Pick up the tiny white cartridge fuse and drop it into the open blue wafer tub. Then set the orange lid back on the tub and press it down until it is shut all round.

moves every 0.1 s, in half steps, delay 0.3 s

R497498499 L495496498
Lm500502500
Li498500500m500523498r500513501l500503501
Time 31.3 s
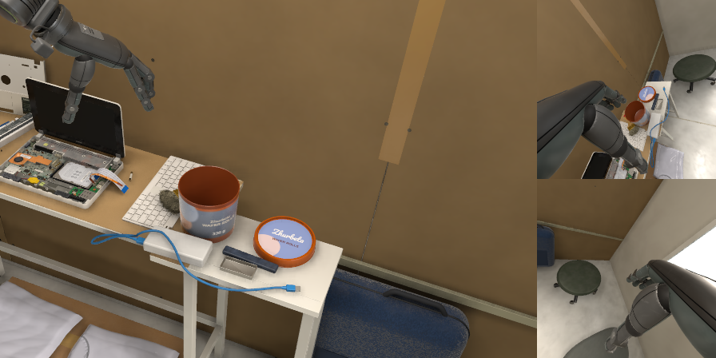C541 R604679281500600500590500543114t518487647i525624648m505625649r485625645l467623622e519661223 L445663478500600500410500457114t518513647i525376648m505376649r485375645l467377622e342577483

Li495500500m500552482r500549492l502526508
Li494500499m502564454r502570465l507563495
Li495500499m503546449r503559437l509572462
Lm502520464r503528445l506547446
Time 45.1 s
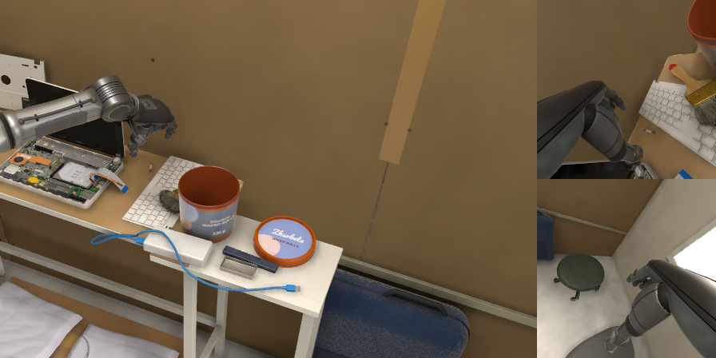C541 R604709281500600500590500543114t518487647i525624648m505625649r485625645l467623622e519691223 L450745560484595525427506431054t518492648i518393649m508448589r488452579l475453571e371690477

Lt501494488i501509484
Lt501494495i501509490
Lt501495499i502509496
Lt500494500i501509499
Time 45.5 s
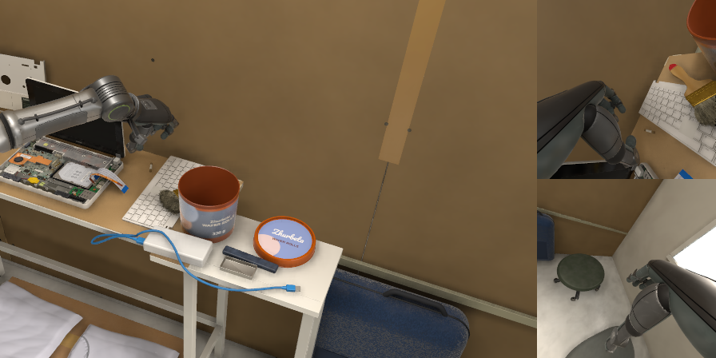C541 R604709281500600500590500543114t518487647i525624648m505625649r485625645l467623622e519691223 L450745560484595525427506431032t519478631i518408637m508448589r488452579l475453571e371690477

Lt501493500i501505500
Lt500501499i501503498m500500499r500500499
Lt500503500i500501500r500501500
Lt500501500r500501500
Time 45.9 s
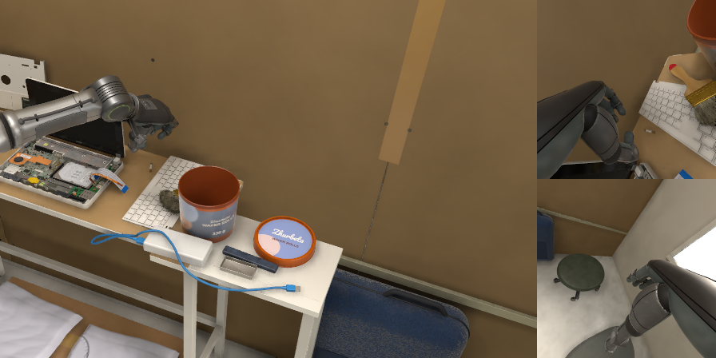C541 R604709281500600500590500543114t518487647i525624648m505625649r485625645l467623622e519691223 L450745560484595525427506431020t520472628i520420630m508448589r488452579l475453571e371690477

Lt500497500r500500501
Lt501495500m500500501r500499500
Lt500497499i500504499m500501500r500499499
Lt501492497i502509496m500500497r500500497l500500497
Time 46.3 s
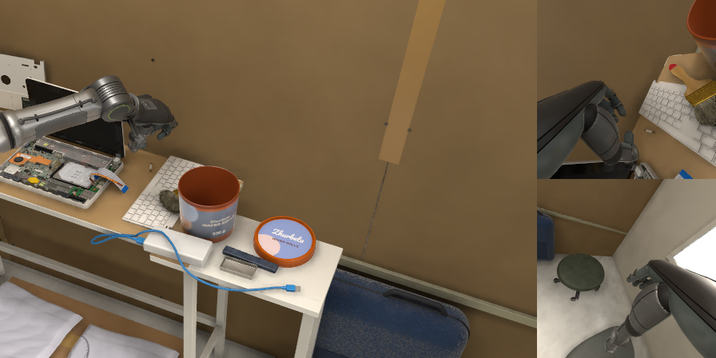C541 R604709281500600500590500543114t518487647i525624648m505625649r485625645l467623622e519691223 L450745560484595525427506431019t520472628i520421630m508448588r488453579l475453571e371690477

Lt500499500i500499500m499500500r500501500l501500500
Lm500500501r500500501l500500501
Li499495502
hold
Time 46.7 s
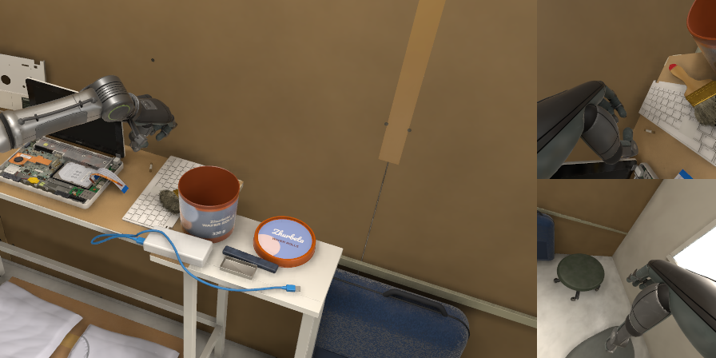C541 R604709281500600500590500543114t518487647i525624648m505625649r485625645l467623622e519691223 L450745560484595525427506431010t521465626i522427627m508448586r488452577l475453569e371690477

hold
L493522505
L489546511500498500500
L489568515
L489576515
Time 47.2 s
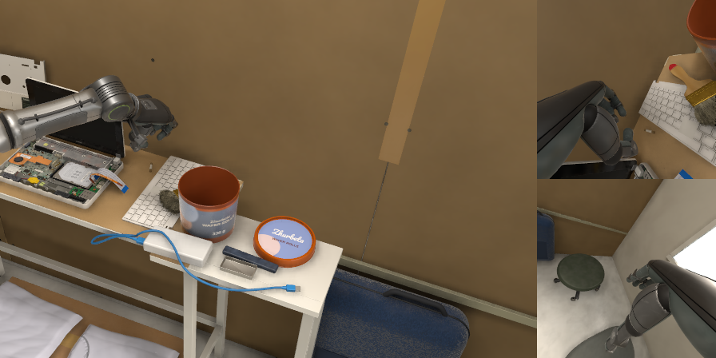C541 R604709281500600500590500543114t518487647i525624648m505625649r485625645l467623622e519691223 L449745560484595525427506431014t520467628i521421629m508449588r488452579l474453571e371690477

L492572512
L494564507
L495548504
L496540501
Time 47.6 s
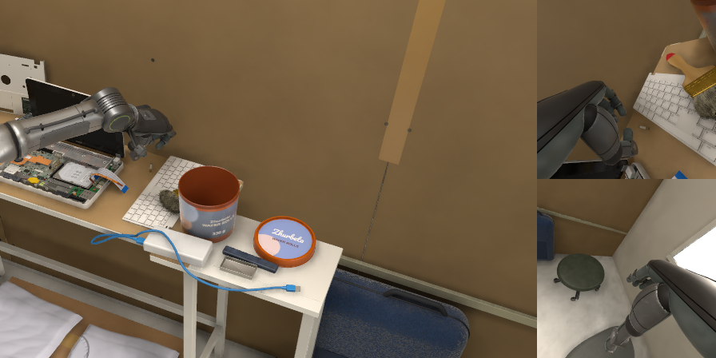C541 R604709281500600500590500543114t518487647i525624648m505625649r485625645l467623622e519691223 L448756563484596525428505431014t520467628i521421629m508449588r488452579l474453571e375694475

L496530501
L496524501
L498516501
hold
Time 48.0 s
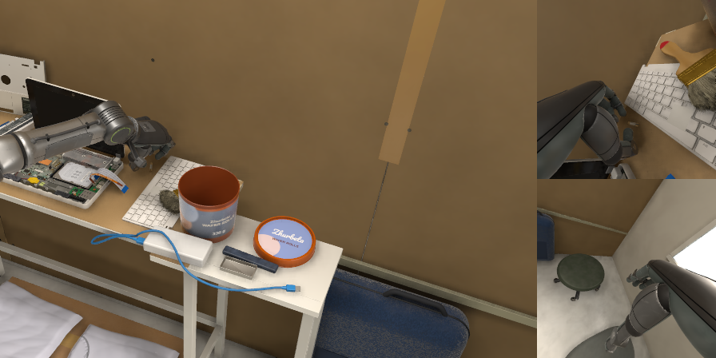C541 R604709281500600500590500543114t518487647i525624648m505625649r485625645l467623622e519691223 L447764564484595525428506431014t520467628i521421629m508449588r488452579l474453571e379697473

L499500498
hold
hold
L499498498500498500500
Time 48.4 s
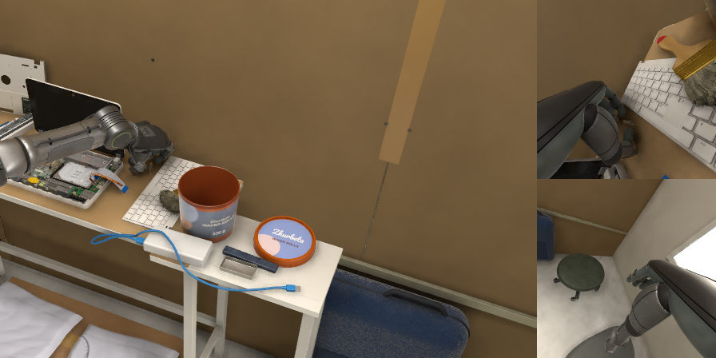C541 R604709281500600500590500543114t518487647i525624648m505625649r485625645l467623622e519691223 L447767564484595525428506431014t520467628i521421629m508449588r488452579l474453571e380698472

L497502499
L499502498499498498500
L497504499
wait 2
L497502499t501500501
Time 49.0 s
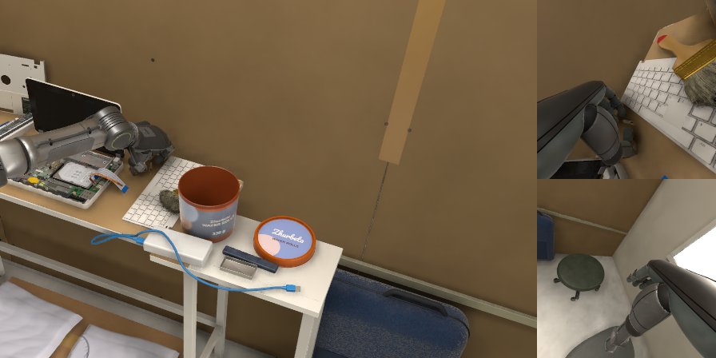C541 R604709281500600500590500543114t518487647i525624648m505625649r485625645l467623622e519691223 L447768564484595525429506430014t520467628i521421629m508449588r488452579l474453571e381698472

L499500498
Lt501497501i500503500
Lt501496500i501505500
Lt501496500
Li500505500
L497500499t500498500i500505500
